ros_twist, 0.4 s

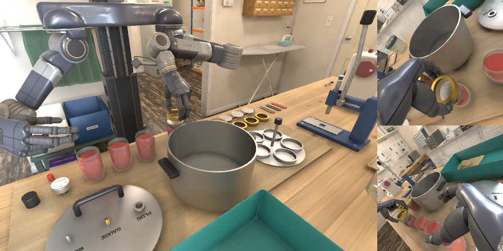R 455 -299 204, -25 91 -34, 96 26 0, 80, tips 15 -1 125, 24 94 125, 7 94 125, -10 40 66, -22 39 59. L 418 34 134, 0 1 -100, -100 -9 0, 58, tips 16 -10 125, 24 -83 125, 6 -83 125, -10 -42 56, -22 -42 51. Base. Camera 966 -280 450, -72 48 -50, 55 83 0

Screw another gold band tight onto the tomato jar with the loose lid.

right_twist: {linear: {x: 0.000, y: 0.001, z: 0.000}, angular: {x: 0.00, y: 0.00, z: 0.00}}
right_gripper: {position: 0.080}
right_thumb: {thumb_x: 0.000, thumb_y: 0.000, thumb_z: 0.000}
right_index: {index_x: 0.000, index_y: 0.000, index_z: 0.000}
right_middle: {middle_x: 0.000, middle_y: 0.000, middle_z: 0.000}
right_ring: {ring_x: 0.000, ring_y: 0.000, ring_z: 0.000}
right_little: {little_x: 0.000, little_y: 0.000, little_z: 0.000}
left_twist: {linear: {x: -0.001, y: -0.003, z: -0.004}, angular: {x: -0.01, y: -0.02, z: 0.02}}
left_gripper: {position: 0.043}
left_thumb: {thumb_x: 0.000, thumb_y: 0.000, thumb_z: 0.000}
left_index: {index_x: 0.000, index_y: 0.000, index_z: 0.000}
left_middle: {middle_x: 0.000, middle_y: 0.000, middle_z: 0.000}
left_ring: {ring_x: 0.000, ring_y: 0.000, ring_z: 0.000}
left_little: {little_x: 0.000, little_y: 0.000, little_z: 0.000}
cmd_vel: {linear: {x: 0.000, y: 0.000}, angular: {z: 0.000}}
